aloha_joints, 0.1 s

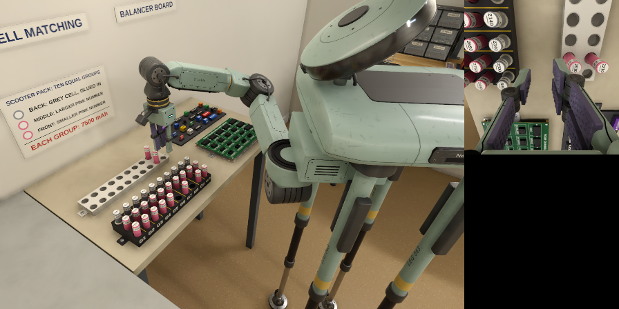R joints 82 107 -65 108 -64 108 -24, 602 -167 113, -1 1 -100, 84 -54 -2, 27. Torso joints 548. Base. Camera 390 609 668, -1 -80 -60, -100 -2 4
[1.429, 1.870, -1.129, 1.883, -1.115, 1.877, -0.411, 0.23, 0.548, 0.000, 0.000, 0.000]

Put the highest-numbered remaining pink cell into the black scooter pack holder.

[1.382, 1.870, -1.196, 1.786, -1.177, 1.855, -0.489, 0.23, 0.548, 0.000, 0.000, 0.000]
